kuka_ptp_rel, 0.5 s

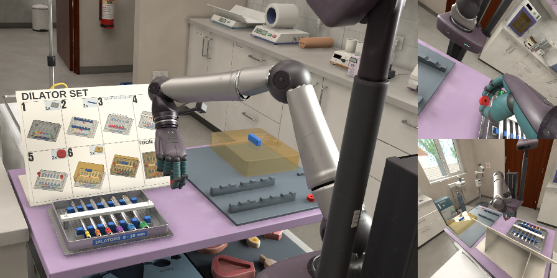R joints -8 40 25 68 8 102 -139, 459 216 89, 0 0 -100, -98 17 0, 19, tips 16 29 124, 24 63 125, 7 62 125, -10 42 56, -22 42 51. Torso joints 609. Base. Camera -605 758 679, 80 -47 -36, -48 -87 8

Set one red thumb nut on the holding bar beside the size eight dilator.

PTP_REL {A1 -0.06, A2 -0.01, A3 0.01, A4 0.01, A5 0.01, A6 -0.02, A7 0.07}
GRIP(3.9)
SET_base({forward 0.1, left 24.8, turn_left -0.01})
